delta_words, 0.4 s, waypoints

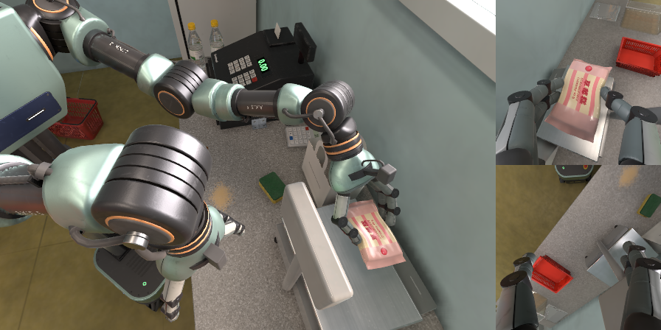R -72 404 98, 0 100 0, 55 0 84, 126, tips 0 -75 146, 12 74 147, -12 74 147. L 218 459 181, 41 70 -58, -85 6 -52, 55, tips 0 41 146, 12 -29 147, -12 -33 147. Camera 1698, -2 82 57, 100 2 0

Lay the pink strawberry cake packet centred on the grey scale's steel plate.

R right 0 L right 1 away 1 tipaway 0 close 3t500498500i500500500m500503500
